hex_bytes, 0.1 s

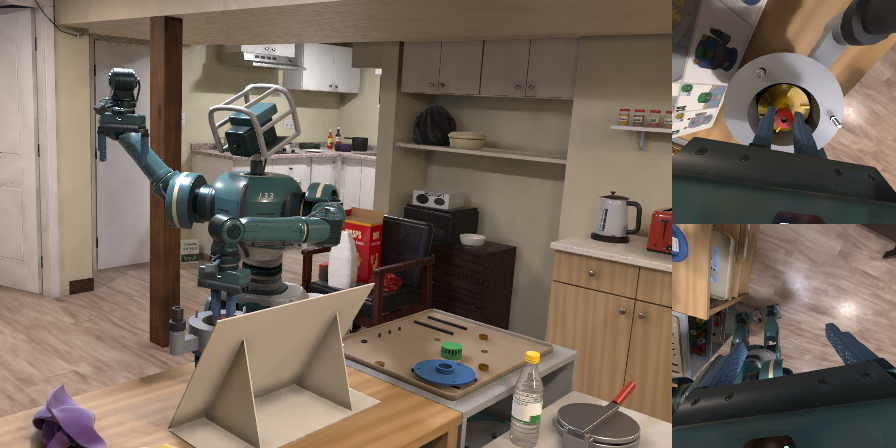R -570 185 1839, 0 100 0, -98 0 20, 110. L -230 498 1458, -1 100 0, -92 -1 40, 24. Base. Camera 652, 1 18 98, 100 -5 0

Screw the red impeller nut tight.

8008008008008008000008008008008007FDA7FDF6800800800
